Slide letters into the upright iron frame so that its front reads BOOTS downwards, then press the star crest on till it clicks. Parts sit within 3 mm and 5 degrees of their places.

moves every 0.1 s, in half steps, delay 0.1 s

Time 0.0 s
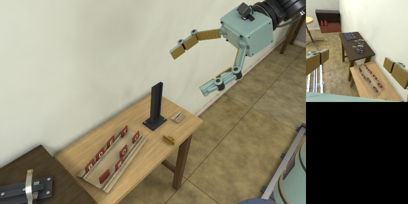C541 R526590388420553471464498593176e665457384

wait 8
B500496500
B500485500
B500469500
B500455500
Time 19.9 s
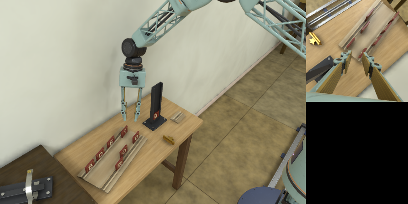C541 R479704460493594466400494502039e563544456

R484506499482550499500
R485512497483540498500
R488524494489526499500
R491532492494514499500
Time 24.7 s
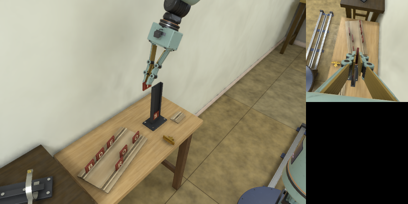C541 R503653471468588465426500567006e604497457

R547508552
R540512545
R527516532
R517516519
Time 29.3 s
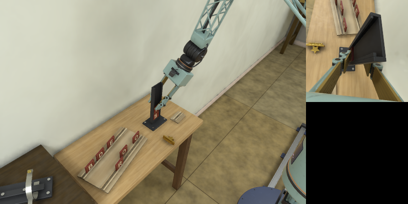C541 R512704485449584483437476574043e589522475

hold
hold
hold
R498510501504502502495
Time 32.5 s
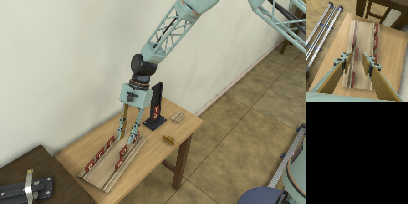C541 R476708427478589460413501549038e561538441

hold
hold
hold
R499516496
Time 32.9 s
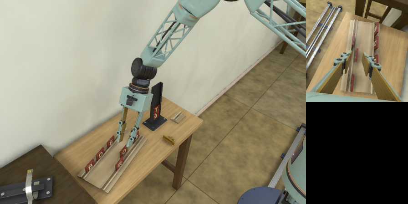C541 R476710427477589460413500549038e561538441

R497532492
R494544489
R494540492500502500482
R495532494
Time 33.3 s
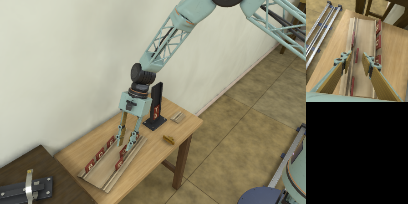C541 R475717425477589460413500549038e557544440

R498526497
R499514498
hold
hold
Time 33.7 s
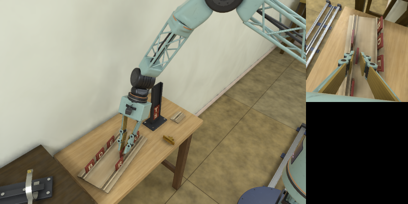C541 R475721424477589460413500550020e556547440

R500500500500500500480
hold
hold
hold
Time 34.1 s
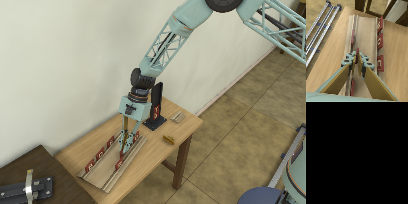C541 R475721424477589460413500550007e556547440

R500496500
R501476502
R505450506
R515426523
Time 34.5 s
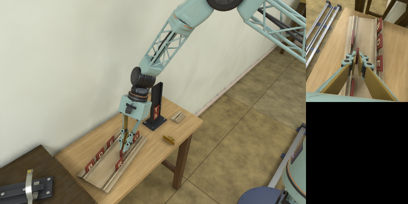C541 R475718425477588460413500550006e557545440

R528416539
R535414549499502498500
R539414554499504498500
R538416556499506498500
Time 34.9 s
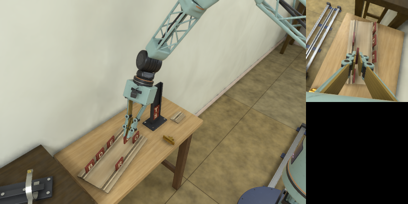C541 R482699434475588461415499552006e568528444

R538416556499508498500
R540416558499508496500
R541416557499508496500
R539416558500508497500
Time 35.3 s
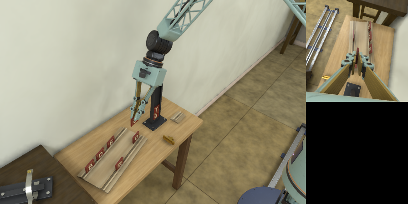C541 R488683445473588462418499557006e578518448

R539418558499508498500
R541420560499508498500
R543422563499508498500
R544424564500508497500
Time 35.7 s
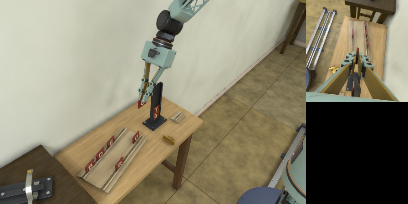C541 R497667457470588463421499562006e591506451

R545430571500508497500
R547444575499506498500
R550458578499506498500
R544482574
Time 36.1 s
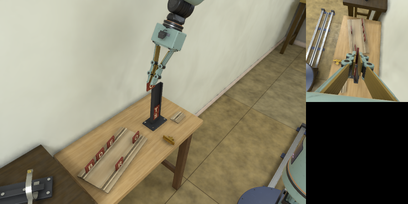C541 R506653471468588465425499566006e604497455

R539506564
R525528542
R513532520
R502522506
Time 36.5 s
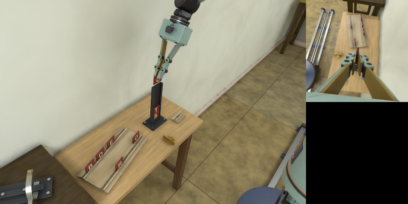C541 R513655482469588464426500567006e608497462

hold
hold
hold
hold
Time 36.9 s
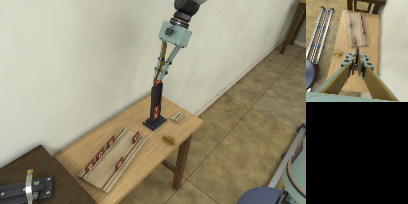C541 R513657483469589465426500567006e607498463

R501504502
R501508502
R501510502
R500510500
R500512500
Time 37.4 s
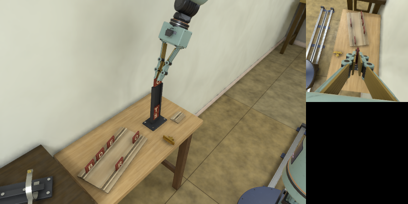C541 R514658483469588465426500567006e607499464

R500512500
hold
hold
hold
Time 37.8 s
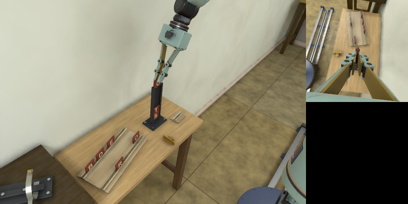C541 R513660483469588465426500567006e606500464

R495506504
R490512507
R485514514
R481510517502502503516
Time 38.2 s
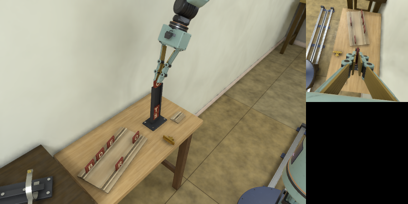C541 R513661483470589465426502567006e605501465

hold
hold
R483498518506500508500
hold
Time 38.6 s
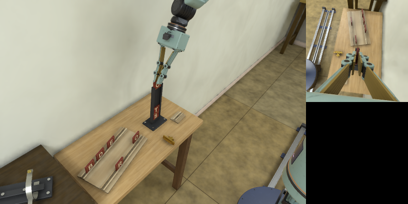C541 R513663483471588463426504567006e603503466

hold
hold
hold
R492498506505502506506
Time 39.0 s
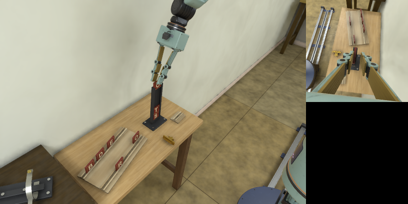C541 R512663485470588464426502567024e603503467

R490504507511508514500
R495508506520514523510
R495508509523516523500
R496510505518512517500
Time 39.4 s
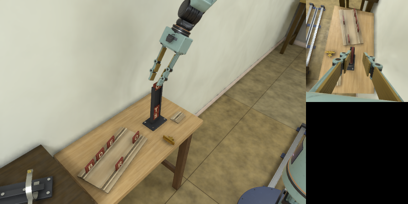C541 R511664486456587476432485572043e607498463

R493512508515510513500
R492520509513508510500
R492530509
R490546510
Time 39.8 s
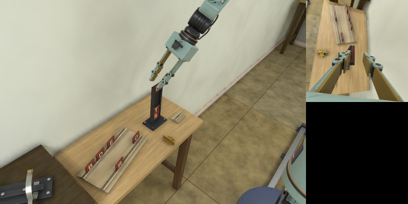C541 R512667485448584485438475574044e608497461

R489560509
R489570509
R489578509
R489572509
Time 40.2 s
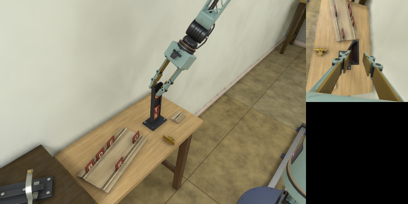C541 R512680486450585485437476574044e602504465

R489562509
R489548509
R489532509
R489518509
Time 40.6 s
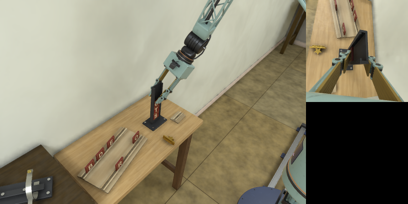C541 R512692486450585484437476574044e595513471

hold
hold
hold
R497510500504502502495
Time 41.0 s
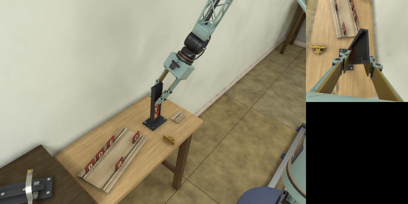C541 R512693486450585484437477574043e594514471

R505506494
R504478492
R501442494
R499408498
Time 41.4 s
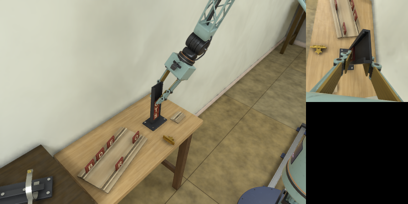C541 R513690485449585485438475574039e595512470

R500392500
R500384500
R499388498500500500500
R493404490
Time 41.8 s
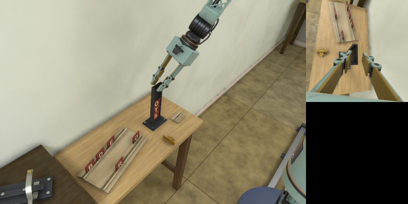C541 R513666484449585487438474574038e609495459

R486426478
R467468454499498498500
R453508433499496496500
R450548425501490489500
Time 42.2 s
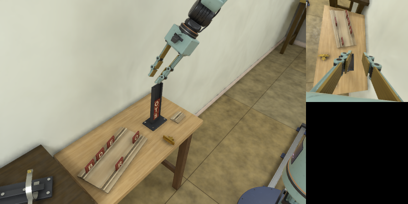C541 R507657476450586486437476574038e610491451

R454572430505484484500
R460588438504480479500
R461592442504480479500
R465594448504480479500
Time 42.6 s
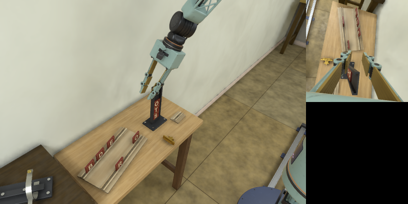C541 R498674463465592483425483564038e593502447

R468596452501480479500
R469598453501480479500
R471598456501480482500
R475590461501484484500
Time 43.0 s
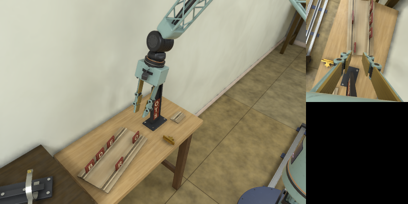C541 R492694453483597480415496552038e575520444

R480580467500490490500
R486568478500494497500
R492554486
R495530494500500503500
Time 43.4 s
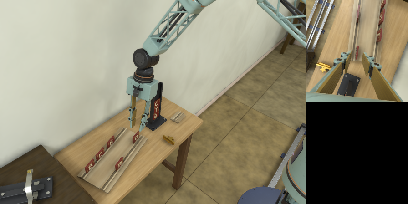C541 R488709448490597480412501547038e565532443

hold
R500498500
hold
R500504500
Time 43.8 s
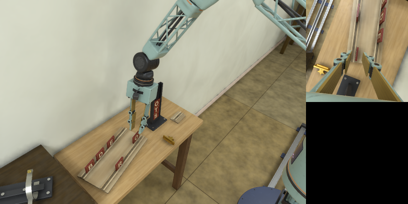C541 R488710447489597479412500548038e564533443

R499516498
R498532497
R499542496
R499542496500500500481
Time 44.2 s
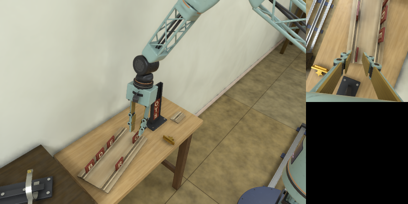C541 R488716447489597479412500547038e562537443

R499534496
R499526498
R500514500
hold
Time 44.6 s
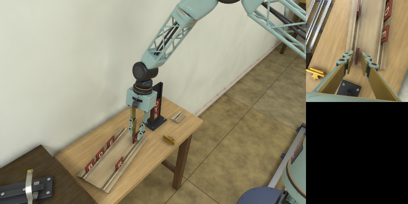C541 R488721446489597479412500547020e560541443

hold
R500498500501500502481
hold
hold
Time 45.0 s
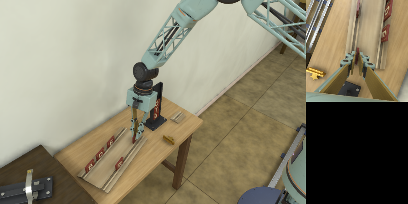C541 R488721446489597480412499547007e560541443

hold
R500496500
R503474500
R510448503
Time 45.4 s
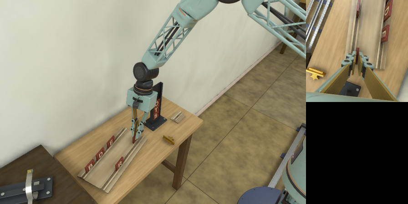C541 R488720446488597480412499547006e561540443

R526422508
R544410514499502498500
R557404519498506497500
R560402522498510497500
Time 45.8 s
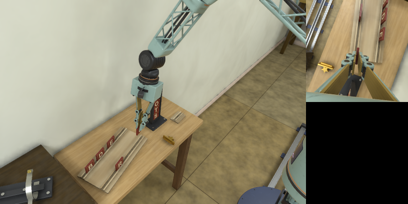C541 R494705449487597480413498549006e568528443

R555406526498512497500
R553404530499514496500
R547404535499516496500
R540402540499516496500
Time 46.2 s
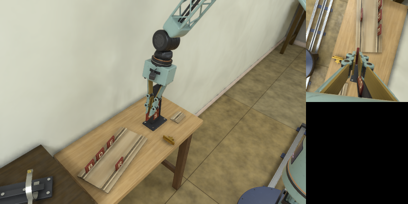C541 R507682455485597481419498558006e587507444

R535404549499516496500
R528406556500516497500
R520414568500512497500
R511422577
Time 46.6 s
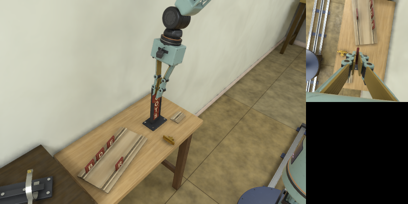C541 R513663466483597483426499567006e600495445

R502442582
R497464575
R495494552
R498516530
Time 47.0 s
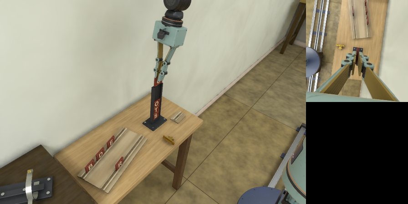C541 R513655481485597482426501567006e604495452

R499520511
hold
hold
hold
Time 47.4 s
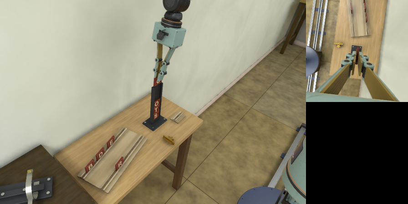C541 R513657482484597483426500567006e603496453

hold
hold
R500502500498500501500
R500506500497502502500
R501510502497502502500
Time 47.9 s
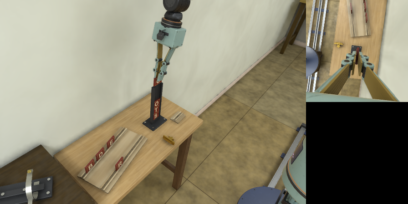C541 R513657482484597483426500567006e603496453

R501512502497500502500
R500512500
R500510500
R500508500
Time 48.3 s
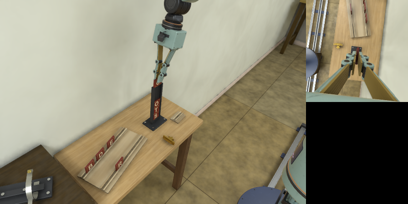C541 R513660482483597481426500567006e602498455

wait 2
R500500500
hold
R498502501
R494506505
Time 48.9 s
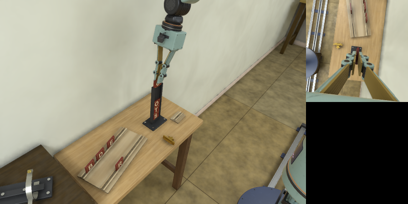C541 R513661482483597481426500567006e602498455

R490510510
R484510515
R481508517502500503516
hold
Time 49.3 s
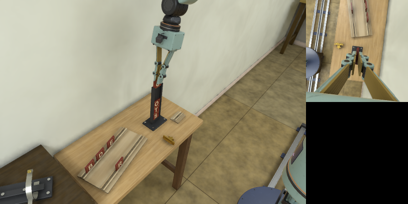C541 R513663483486597478426504567006e599502457

hold
R487502510506500508500
R492504506507502510506
R489506509512504516500
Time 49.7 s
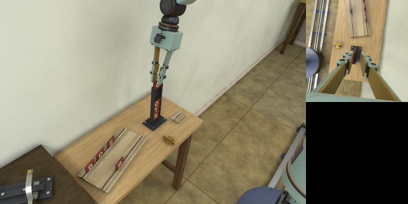C541 R511663484485597480426502567024e599502457

R493512508519506521509
R490514510525508526500
R493522508523508523500
R492524509515506513500
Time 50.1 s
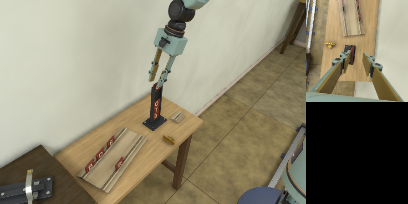C541 R511666485469595493430482570044e603496452

R489538509
R487552510
R487558510
R489556509
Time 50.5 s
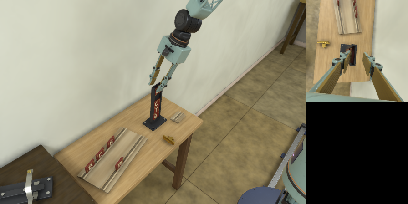C541 R511673485466594497432478570043e600499453

R489546509
R489532509
R489518509
R487514510
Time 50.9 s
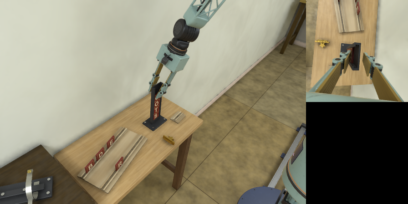C541 R511682485467594496432479570043e595504456

R487514510
hold
hold
R497512502505502504495
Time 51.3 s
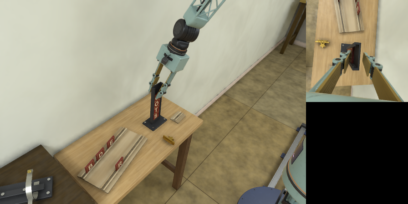C541 R511682485467594496432479570043e595504456

R504506495
R504482495
R504446495
R502414499
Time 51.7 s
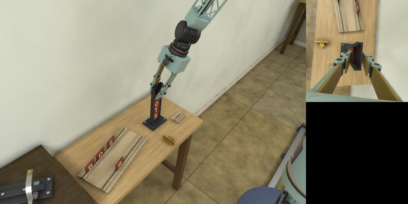C541 R512682484466594498433477570038e596503455

R499400498
R497406492
R491426482
R473462458
